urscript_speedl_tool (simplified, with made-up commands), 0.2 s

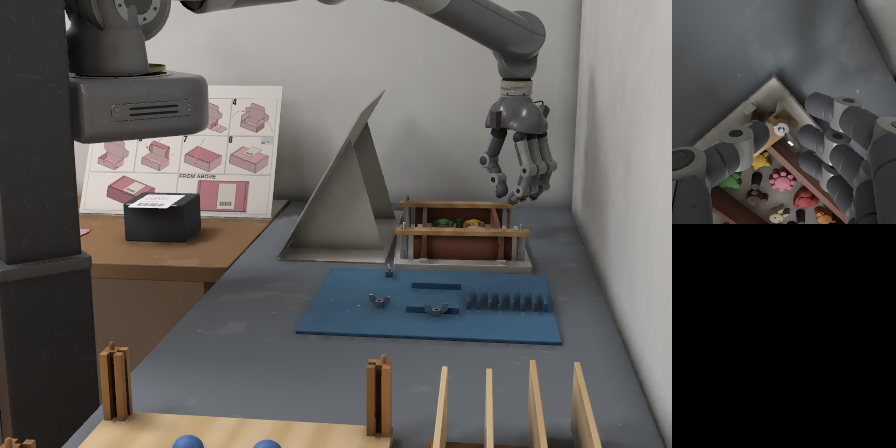R 332 356 1791, 0 100 0, 66 0 -75, 25, tips 0 -25 174, 30 27 178, 0 23 177, -30 27 178. Base. Camera 453, 0 23 97, 100 1 0

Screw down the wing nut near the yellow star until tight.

speedl(in_tool([-0.021, 0.005, -0.055, 0.03, 0.01, -0.98]), a=5)
rq_move(193)
set_thumb([0.000, -0.005, 0.008])
set_index([0.000, 0.000, 0.000])
set_middle([0.000, 0.007, 0.005])
set_ring([0.000, 0.000, 0.000])
set_base([0.000, 0.000, 0.00])
